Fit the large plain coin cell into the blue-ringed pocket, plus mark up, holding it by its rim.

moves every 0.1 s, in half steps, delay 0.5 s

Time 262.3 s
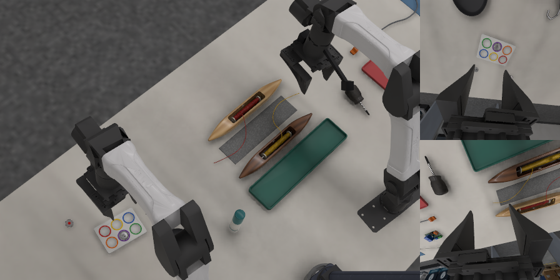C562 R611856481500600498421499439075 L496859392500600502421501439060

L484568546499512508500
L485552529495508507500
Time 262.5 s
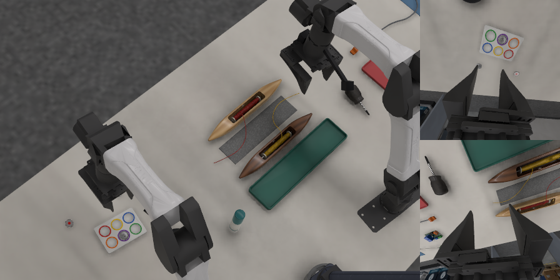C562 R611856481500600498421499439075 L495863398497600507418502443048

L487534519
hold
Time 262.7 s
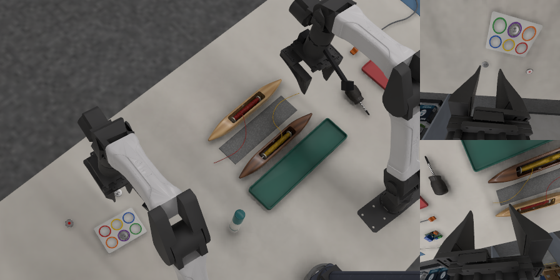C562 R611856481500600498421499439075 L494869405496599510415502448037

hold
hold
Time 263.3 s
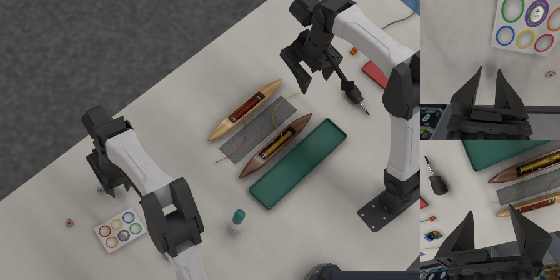C562 R611856481500600498421499439075 L493879411495600508412499452033

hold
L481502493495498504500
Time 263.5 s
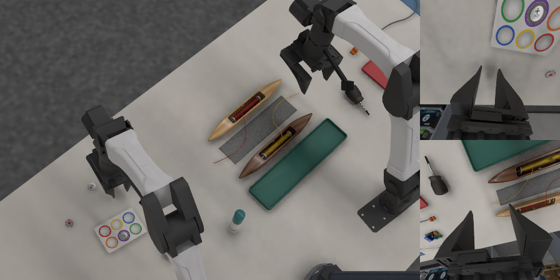C562 R611856481500600498421499439075 L493879411495600508412499452033

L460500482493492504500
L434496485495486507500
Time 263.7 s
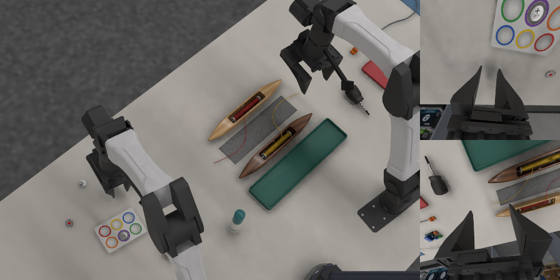C562 R611856481500600498421499439075 L493879411495600508412499452033

L410494496499482511500
L386498509506480516500
L378502518510480518500
L393510524512484516500
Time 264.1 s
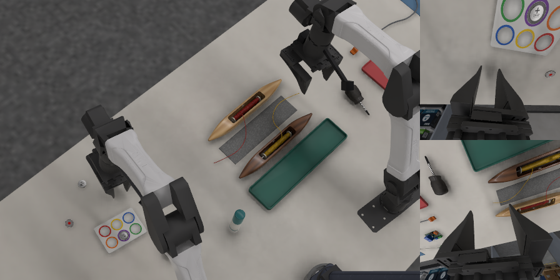C562 R611856481500600498421499439075 L493879410495600508412499452033

L413518525510488512500
L442524524508492506500
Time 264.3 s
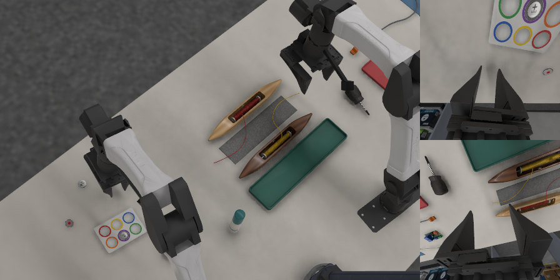C562 R611856481500600498421499439075 L488878411492599508414498449033

L463528522506496500500
L479526516
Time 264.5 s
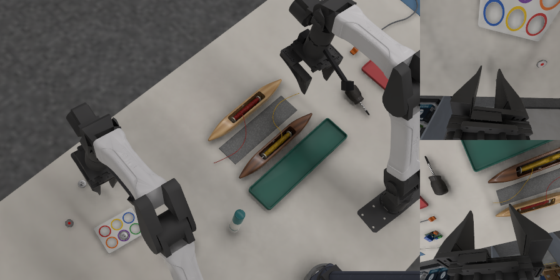C562 R611856481500600498421499439075 L480877412488599510417496444033

hold
hold
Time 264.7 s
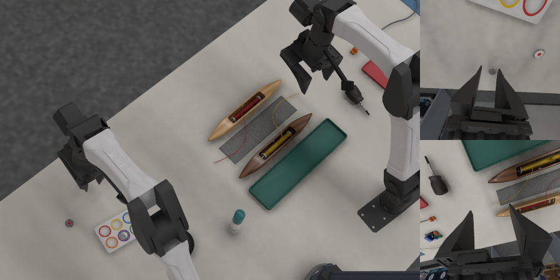C562 R611856481500600498421499439075 L474877413485598512419495442033

hold
L493510504
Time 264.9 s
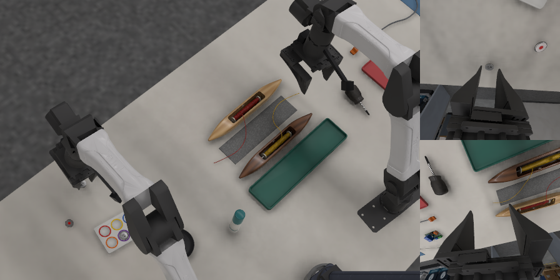C562 R611856481500600498421499439075 L470878415483597514420495440033

L494510502
L496510501
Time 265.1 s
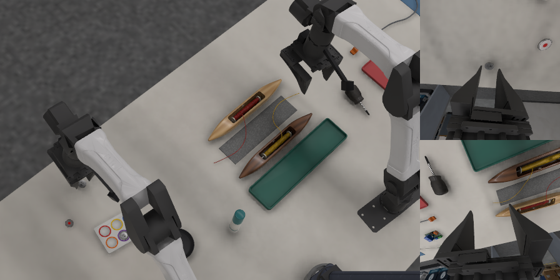C562 R611856481500600498421499439075 L470879415483597514420495440033

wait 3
L494520505503500495500
L494530511506500495500
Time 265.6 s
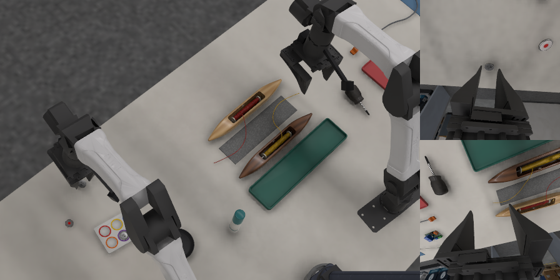C562 R611856481500600498421499439075 L470879415483597515420495440033

L492534512
L489536509503498495500
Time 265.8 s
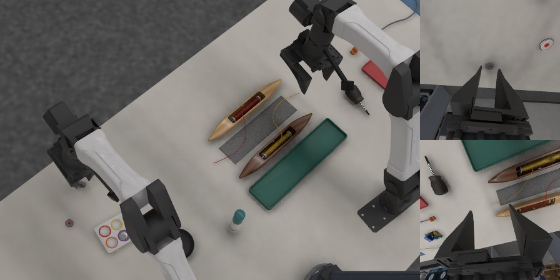C562 R611856481500600498421499439075 L469879416483597515420495440033

L491538505
L494536500
L494534500499498496500
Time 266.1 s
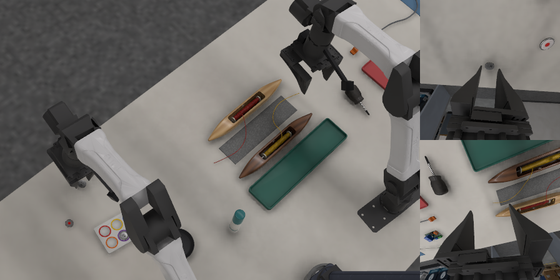C562 R611856481500600498421499439075 L470879416483597515420495440033

L495534497499498496500
hold
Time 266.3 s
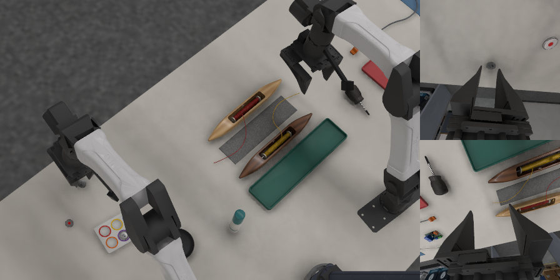C562 R611856481500600498421499439075 L469880417484597517420497440033

L495532497
L493516501500498497500
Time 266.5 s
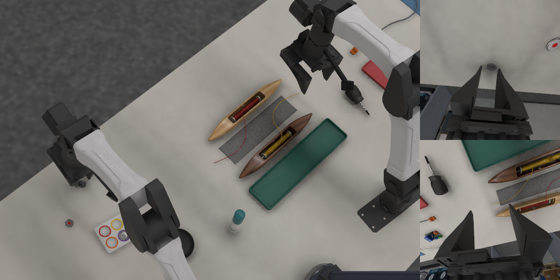C562 R611856481500600498421499439075 L470882417485597517420497440033

L491502502503498500500
L491498502
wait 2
L491500502503498500484
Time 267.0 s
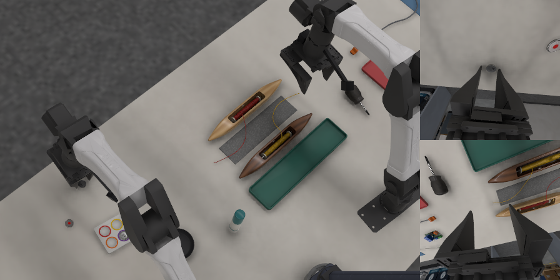C562 R611856481500600498421499439075 L470882417485597517420498440033

hold
hold
L491500502
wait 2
L504478502502502506500
